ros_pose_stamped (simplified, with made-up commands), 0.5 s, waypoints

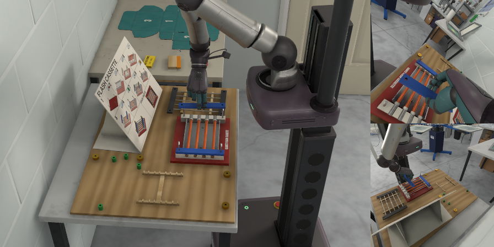R 298 -150 156, 1 0 -100, 16 99 0, 19, tips 15 30 124, 24 63 126, 6 64 125, -10 42 56, -22 41 51. Base. Camera 482 1424 1345, -6 -77 -63, -100 9 -1
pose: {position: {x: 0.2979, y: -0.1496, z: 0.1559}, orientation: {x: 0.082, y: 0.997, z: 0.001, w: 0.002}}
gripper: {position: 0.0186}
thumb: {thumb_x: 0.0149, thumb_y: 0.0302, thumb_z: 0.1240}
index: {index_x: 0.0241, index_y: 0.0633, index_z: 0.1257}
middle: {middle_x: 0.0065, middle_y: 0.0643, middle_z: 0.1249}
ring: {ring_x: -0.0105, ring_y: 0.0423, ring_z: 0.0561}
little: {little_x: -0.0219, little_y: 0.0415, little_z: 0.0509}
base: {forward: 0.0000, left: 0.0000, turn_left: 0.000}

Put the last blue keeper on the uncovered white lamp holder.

pose: {position: {x: 0.2857, y: -0.2057, z: 0.1204}, orientation: {x: 0.084, y: 0.996, z: -0.002, w: -0.002}}
gripper: {position: 0.0044}
thumb: {thumb_x: 0.0171, thumb_y: 0.0513, thumb_z: 0.1169}
index: {index_x: 0.0220, index_y: 0.0503, index_z: 0.1216}
middle: {middle_x: 0.0059, middle_y: 0.0551, middle_z: 0.1215}
ring: {ring_x: -0.0107, ring_y: 0.0426, ring_z: 0.0558}
little: {little_x: -0.0215, little_y: 0.0414, little_z: 0.0508}
base: {forward: -0.0004, left: -0.0006, turn_left: 0.000}
